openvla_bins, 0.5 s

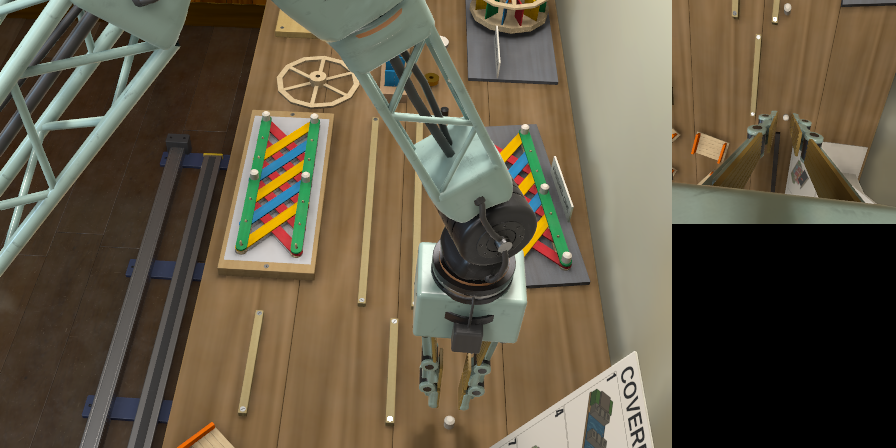R 147 213 1174, -1 67 74, 100 7 -5, 26. Camera 1079, 0 -69 -73

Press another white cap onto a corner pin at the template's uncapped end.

131 142 137 128 128 128 37
